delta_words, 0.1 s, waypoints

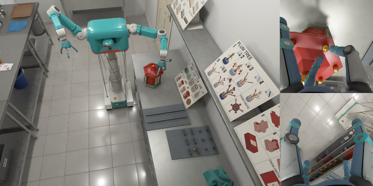R -678 1167 1337, 0 100 0, 99 0 16, 126, tips 0 -73 123, 72 0 123, 0 72 123, -72 0 123. L 220 1356 1282, 0 100 0, 88 0 -47, 22, tips 0 18 123, 92 0 112, 0 -18 123, -93 0 111. Base. Camera 2451, 0 81 59, 100 0 0

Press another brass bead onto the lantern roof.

R right 0 L right 0 open 1t500499500i503500498m500500500r497500497 B500500500
